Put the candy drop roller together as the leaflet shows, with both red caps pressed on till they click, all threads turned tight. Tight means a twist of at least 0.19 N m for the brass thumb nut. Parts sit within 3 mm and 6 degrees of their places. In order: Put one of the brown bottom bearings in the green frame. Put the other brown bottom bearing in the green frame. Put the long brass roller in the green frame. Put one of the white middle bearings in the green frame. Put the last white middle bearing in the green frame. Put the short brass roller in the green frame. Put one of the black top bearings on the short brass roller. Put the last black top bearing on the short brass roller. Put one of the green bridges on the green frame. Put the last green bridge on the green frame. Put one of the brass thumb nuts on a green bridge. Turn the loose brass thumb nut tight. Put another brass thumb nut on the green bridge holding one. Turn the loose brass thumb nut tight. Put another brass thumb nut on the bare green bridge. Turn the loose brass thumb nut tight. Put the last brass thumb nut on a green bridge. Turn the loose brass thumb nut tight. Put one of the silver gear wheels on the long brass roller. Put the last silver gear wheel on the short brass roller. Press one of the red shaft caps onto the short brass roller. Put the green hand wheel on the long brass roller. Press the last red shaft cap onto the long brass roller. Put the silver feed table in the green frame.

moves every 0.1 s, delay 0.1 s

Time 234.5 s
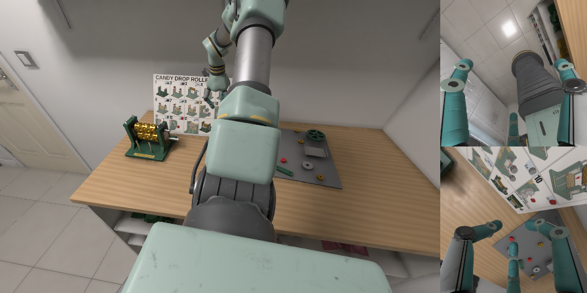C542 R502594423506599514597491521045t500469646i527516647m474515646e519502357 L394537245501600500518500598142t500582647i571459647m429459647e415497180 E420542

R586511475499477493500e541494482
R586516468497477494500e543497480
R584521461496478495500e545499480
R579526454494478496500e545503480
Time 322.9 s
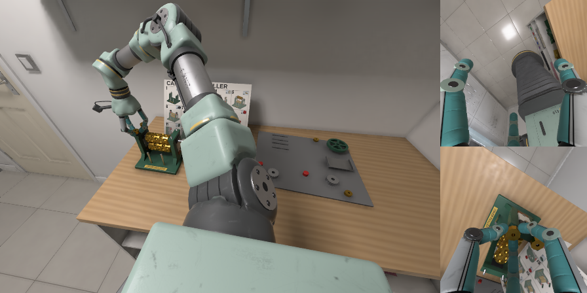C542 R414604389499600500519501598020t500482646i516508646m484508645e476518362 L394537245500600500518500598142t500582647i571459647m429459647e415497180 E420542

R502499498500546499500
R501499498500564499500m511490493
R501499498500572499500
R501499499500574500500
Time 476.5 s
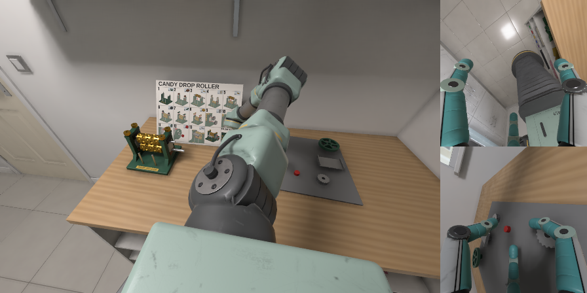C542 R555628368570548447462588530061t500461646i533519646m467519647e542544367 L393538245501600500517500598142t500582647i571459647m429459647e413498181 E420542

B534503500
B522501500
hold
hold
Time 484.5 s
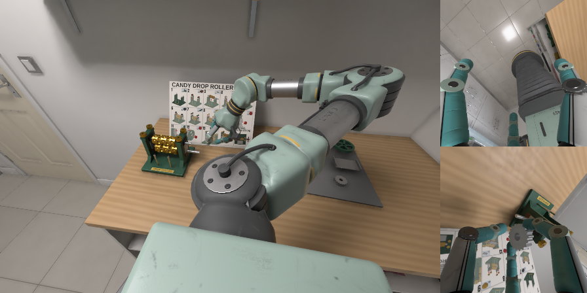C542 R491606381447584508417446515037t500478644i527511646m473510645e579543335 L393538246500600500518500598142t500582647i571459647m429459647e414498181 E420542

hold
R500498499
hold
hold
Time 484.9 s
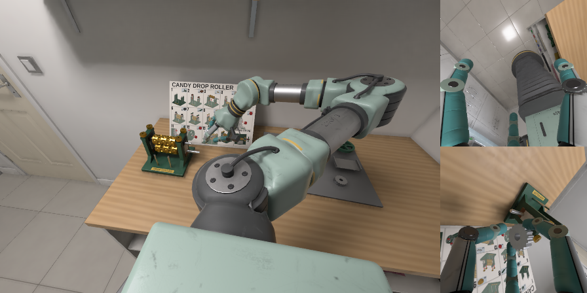C542 R490605381444582510419443514037t500478644i527511646m473510645e580543335 L393538246500600500518500598142t500582647i571459647m429459647e414498181 E420542

R501506499
R501516499
R501531499
R501541498
R501547498
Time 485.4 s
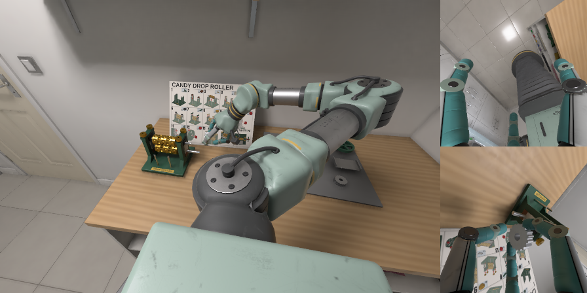C542 R490609381444582510419443514037t500478644i527511646m473510645e580545336 L393538246500600500518500598142t500582647i571459647m429459647e414498181 E420542

R501548498e496527508
R502541498e497524507
R501531498
R501517499
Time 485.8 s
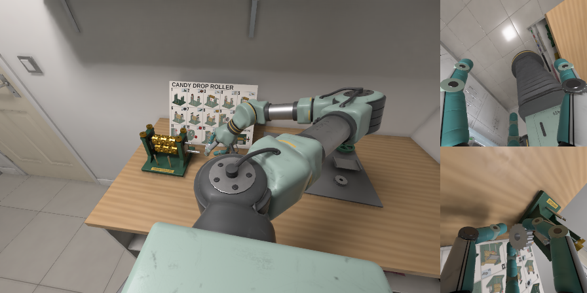C542 R490625381444582510419443514037t500478644i527510646m473510645e578553338 L393537246500600500518500598142t500582647i571459647m429459647e414497181 E420542

R501507499
hold
hold
hold
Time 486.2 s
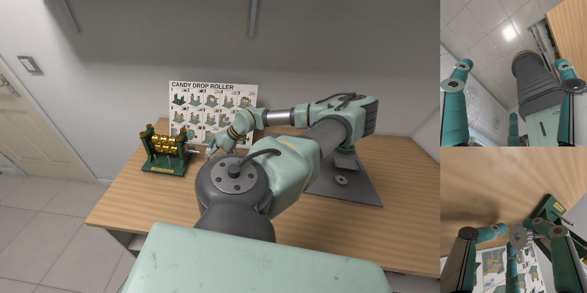C542 R490630381444582510419443514037t500478644i527510646m473510645e578555339 L393537246500600500518500598142t500582647i571459647m429459647e414497181 E420542

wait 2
R495497498499500501500
R488496498498500502500
R483496499
R482496500
R487497501
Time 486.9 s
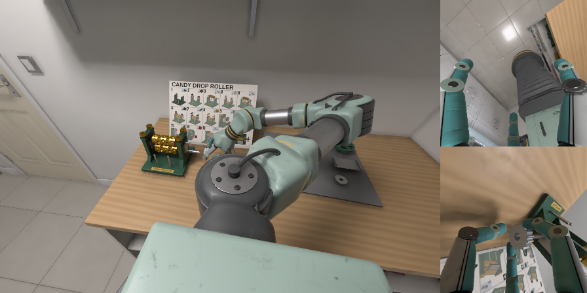C542 R487629381443581509420442515037t500478644i527510646m473510645e576556340 L393537246500600500518500598142t500582647i571459647m429459647e414497181 E420542

hold
hold
hold
hold
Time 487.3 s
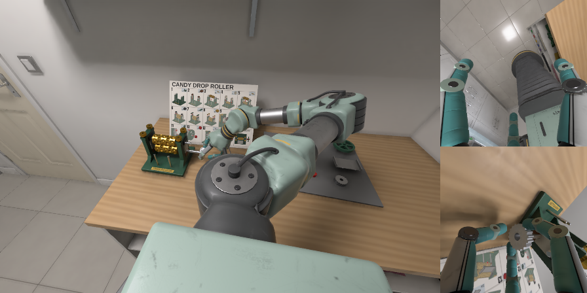C542 R484629381443581508420442515037t500478644i527510646m473510645e575556343 L393537246500600500518500598142t500582647i571459647m429459647e414497181 E420542

hold
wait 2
R500497500
R499497500501500499500
R496497500
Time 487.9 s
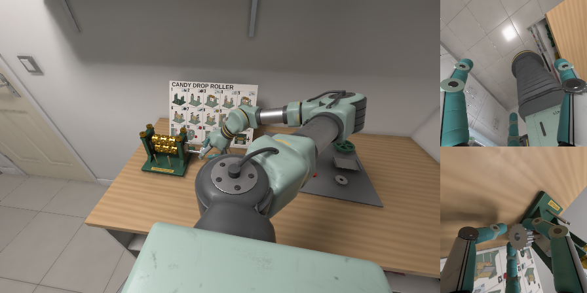C542 R484629382442581509420442515037t500478644i527510646m473510645e574556343 L393537246500600500518500598142t500582647i571459647m429459647e414497181 E420542

R495498500
R494498500
R496498500
hold
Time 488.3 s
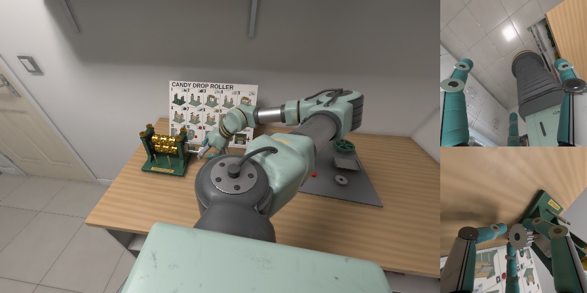C542 R482629382443582509419443515037t500478644i527510646m473510645e573555344 L393537246500600500518500598142t500582647i571459647m429459647e414497181 E420542

hold
hold
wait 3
R495498500
R489498501
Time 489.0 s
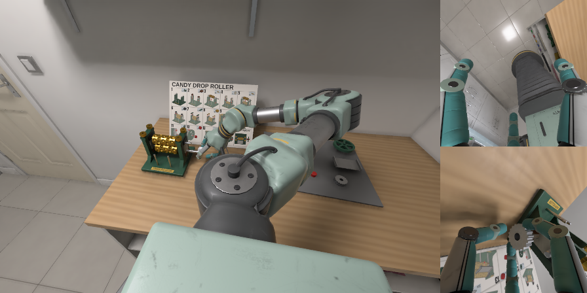C542 R481629382443582509419443515037t500478644i527510646m473510645e573555345 L393537245500600500518500598142t500582647i571459647m429459647e414497181 E420542

R483498502
R481498502
R481498502
R482498502
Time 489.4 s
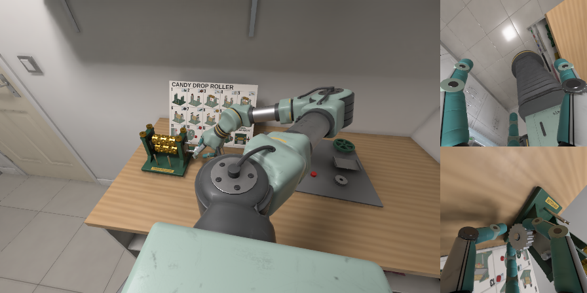C542 R477629383443582509419443515037t500478644i527510646m473510645e570555348 L393537246500600500518500598142t500582647i571459647m429459647e414497181 E420542

R483498502
R484498502
R487498501
R490498501
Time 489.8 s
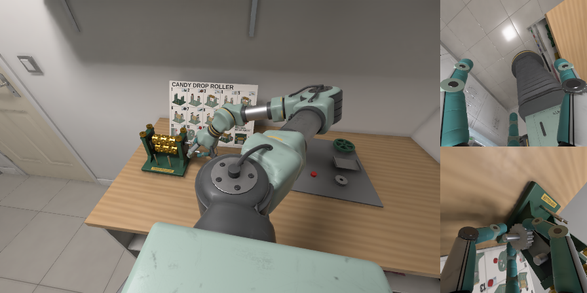C542 R471629384443582509419443515037t500478644i527510646m473510645e565556352 L393537245500600500518500598142t500582647i571459647m429459647e414497181 E420542

R494498500
hold
hold
Rm512499497
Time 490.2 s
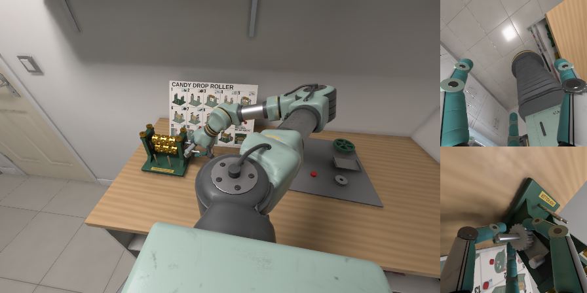C542 R468629384443582509419443515038t500477644i527510646m473510645e563556354 L393537245500600500518500598142t500582647i571459647m429459647e414497181 E420542

Rt500502499i489498497
hold
Rt500501500i494499499m506499499
Rt500500501i499500500m499500500
Rt500499500i501501500m499501500
Rt500498500i502502500m498502500
Rt500497500i503503500m497503500
Rt500490500i506506500m493506500
Rt500486501i505507500m495507500
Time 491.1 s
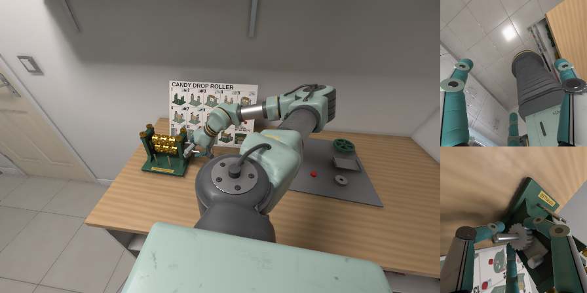C542 R468629384443582509420442514044t500473645i529512646m470511646e563556354 L393537245500600500518500598142t500582647i571459647m429459647e414497181 E420542

Rm497506501
Rt500495502i502504501m499504501
Rt500499501
R505498498m499503501
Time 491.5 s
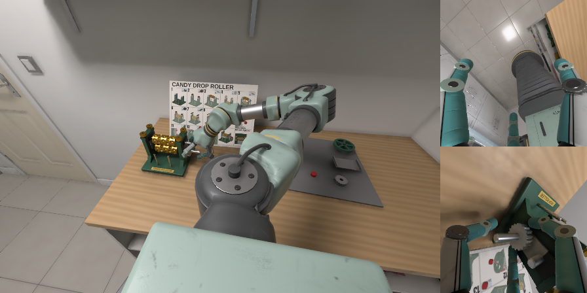C542 R468629384443582509419442515062t500460646i534518646m466518646e563556354 L393537246500600500518500598142t500582647i571459647m429459647e414497181 E420542

R512498497i500502500e508502493
R519495495i500502500m499502500e515500487
R523490494i500501500
R521479495
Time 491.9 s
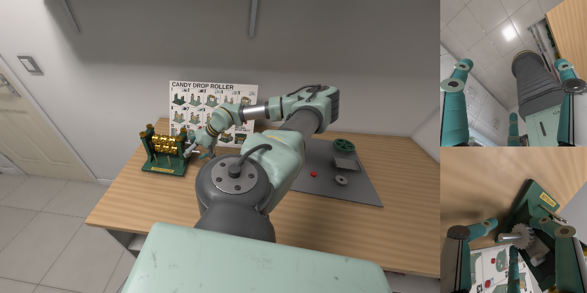C542 R471629384443582509419443515064t500460647i534520647m465520647e566556352 L393537245500600500518500598142t500582647i571459647m429459647e415497181 E420542

R515466496
R509454497m500499500
R505447498
R504445498e508482491
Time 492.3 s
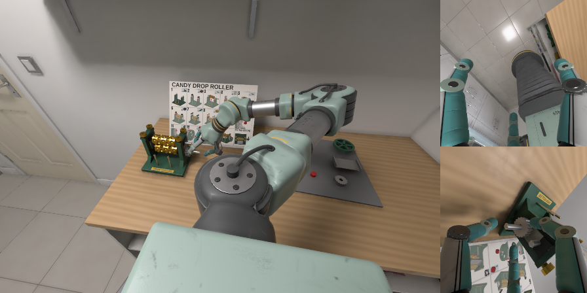C542 R476620383443582509420442515064t500460647i534520647m465520647e570552347 L393538245500600500518500598142t500582647i571459647m429459647e414497181 E420542

R504444498
R504449498t500502499i497498499m503499499
R504457498t500506499i492495498m508496498
R503469498t500502500i497498500m503499500
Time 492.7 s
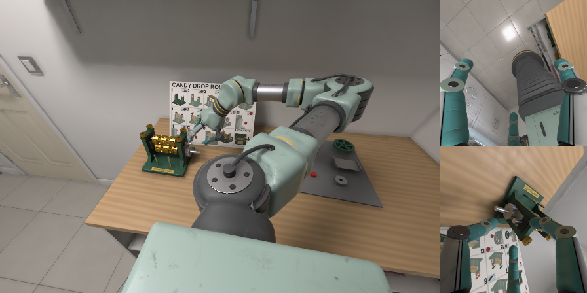C542 R477603383443582509419443515063t500461646i534520647m465520647e573546344 L393538246500600500518500598142t500582647i571459647m429459647e414498181 E420542

R502482499t500499501i502501501m499501501
Rm497502501
hold
hold
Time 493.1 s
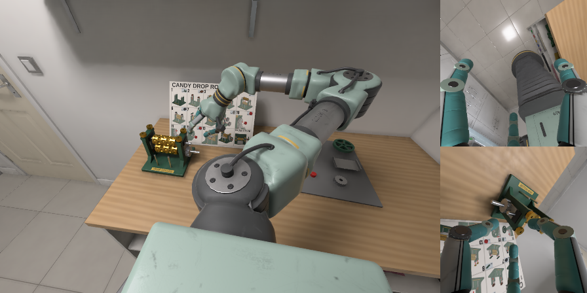C542 R478596383443582509419443514059t500462647i532519647m468519647e573543343 L393538246500600500518500598142t500582647i571459647m429459647e414498181 E420542

hold
B497501500
B488503500
B475506500
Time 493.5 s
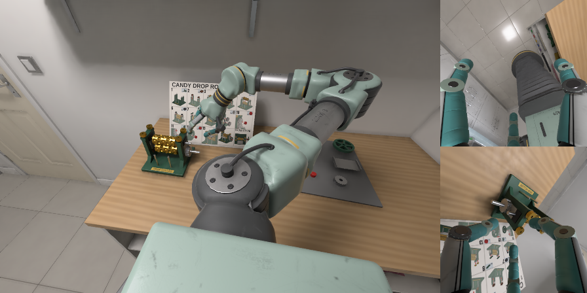C542 R478596383443582509419443515061t500462647i533519647m467519647e574543343 L393538246501600500518500598142t500582647i571459647m429459647e414498180 E420542

R504497497500500501500 B462508500
R507496496 B450511500
B441513500
B435515500
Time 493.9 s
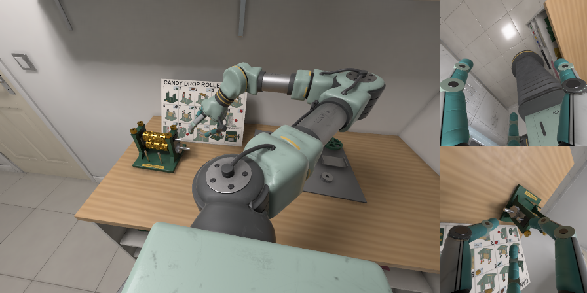C542 R479596382443582509420442515061t500462647i533519647m467519647e576544342 L395538245500600500518500598142t500582647i571459647m429459647e415497179 E420542

B433515500
B434515500
B438514500
B445513500
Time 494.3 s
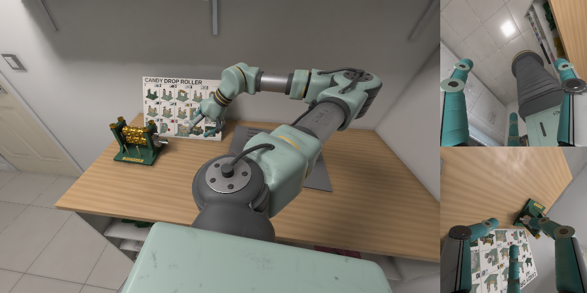C542 R478596383443582509420442515061t500462647i533519647m467519647e570544345 L393538246500600500518500598142t500582647i571459647m429459647e410498182 E420542

B454511500
B466508499
B479505499
hold
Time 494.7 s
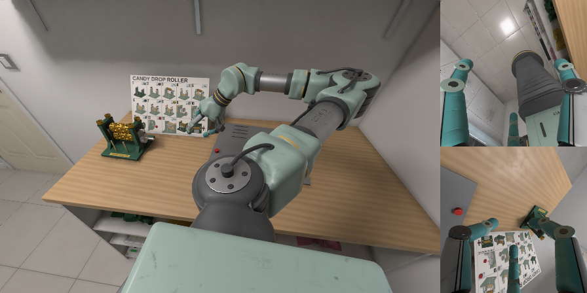C542 R477596383443581509420442514061t500462647i533519647m467519647e570544345 L393537246500600500517500598142t500582647i571459647m429459647e411498182 E420542

hold
hold
hold
hold
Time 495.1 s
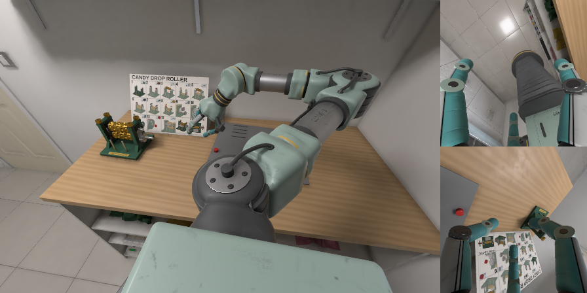C542 R478596383443582509419443515061t500462647i533519647m467519647e574544343 L393538246501600500518500598142t500582647i571459647m429459647e415498181 E420542

hold
hold
hold
hold
